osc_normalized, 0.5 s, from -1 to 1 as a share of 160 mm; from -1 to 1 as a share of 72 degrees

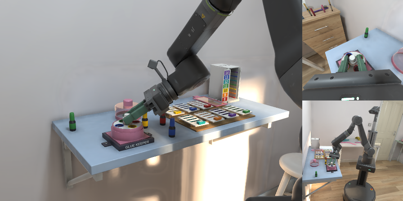R 419 -379 68, 82 3 -56, 3 -100 -1, 26. Camera 400 375 333, -6 -96 -27, -100 6 1

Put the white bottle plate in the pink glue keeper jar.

[0.003, 0.002, -0.010, -0.003, -0.003, -0.022, 1.00]
